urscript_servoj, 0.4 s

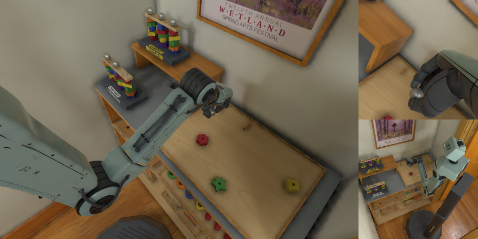R joints 29 3 118 8 -80 -11, 549 -202 151, 8 -3 -100, 96 -28 9, 19, tips 19 35 149, 31 73 150, 8 74 150, -13 52 68. Torso joints 833. Base. Camera 55 -283 678, 59 25 -76, 39 -92 0
servoj([0.5015, 0.0607, 2.0608, 0.1416, -1.4019, -0.1906])
rq_move(213)
set_thumb([0.019, 0.035, 0.149])
set_index([0.031, 0.073, 0.150])
set_middle([0.008, 0.074, 0.150])
set_ring([-0.013, 0.052, 0.068])
set_torso([0.833])
set_base([0.000, 0.000, 0.0000])

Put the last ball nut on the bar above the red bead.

servoj([0.4378, 0.0883, 2.0770, 0.3052, -1.4962, -0.3791])
rq_move(246)
set_thumb([0.020, 0.040, 0.147])
set_index([0.031, 0.069, 0.149])
set_middle([0.008, 0.072, 0.149])
set_base([0.000, 0.000, 0.0003])
